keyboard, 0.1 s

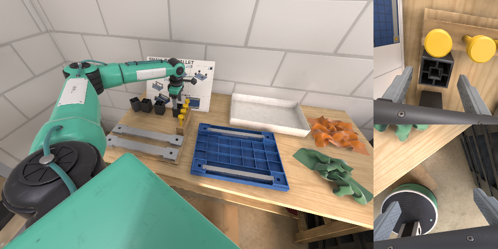R 604 379 75, 0 100 0, 78 0 -63, 110. L -53 518 678, 0 100 0, -28 0 -96, 68. Base. Head 39 46. Camera 1424, 0 72 70, 100 0 0

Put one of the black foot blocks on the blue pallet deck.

L> f10
